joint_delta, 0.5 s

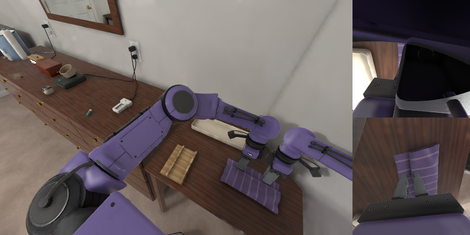R joints 100 24 63 79 -39 -93 -17, 525 -118 46, -21 -1 -98, -98 -4 21, 19. L joints 105 -2 51 63 -22 -85 -16, 523 -12 47, -20 0 -98, -98 -2 20, 21. Torso joints 708. Base. Camera 117 48 630, 58 40 -71, 57 -82 0

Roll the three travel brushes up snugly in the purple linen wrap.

R477488497471486516479500 L471485491463493505485500 B500500500
